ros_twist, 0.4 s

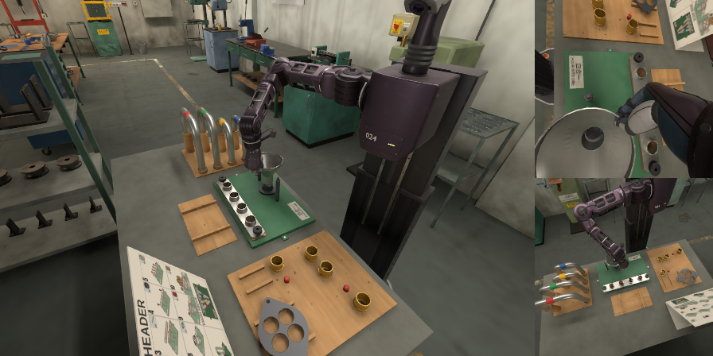R 259 -374 162, -50 -21 -84, 67 53 -52, 0, tips 14 33 104, 18 43 106, 5 43 105, -10 37 102, -24 40 92. Base. Camera 785 266 741, -53 -60 -60, -76 65 1

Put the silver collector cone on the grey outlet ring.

twist: {linear: {x: 0.000, y: 0.000, z: -0.004}, angular: {x: 0.01, y: 0.00, z: -0.02}}
gripper: {position: 0.000}
thumb: {thumb_x: 0.000, thumb_y: 0.000, thumb_z: 0.000}
index: {index_x: 0.000, index_y: 0.000, index_z: 0.000}
middle: {middle_x: 0.000, middle_y: 0.000, middle_z: 0.000}
ring: {ring_x: 0.000, ring_y: 0.000, ring_z: 0.000}
little: {little_x: 0.000, little_y: 0.000, little_z: 0.000}
cmd_vel: {linear: {x: 0.000, y: 0.000}, angular: {z: 0.000}}
